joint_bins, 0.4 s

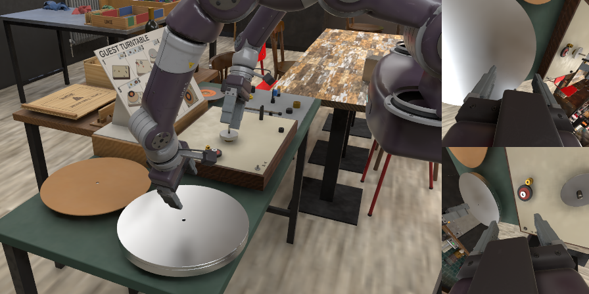R joints 11 44 54 48 44 49 -45, 498 -160 159, 0 54 -84, 0 -84 -54, 78. L joints 10 65 19 74 53 41 -57, 498 138 121, 1 -52 -85, 0 -85 52, 78. Torso joints 886. Base. Camera 149 811 608, 32 -83 -46, -93 -37 2

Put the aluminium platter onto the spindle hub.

131 130 127 126 127 130 127 212 125 127 128 129 129 126 130 212 128 124 211 128
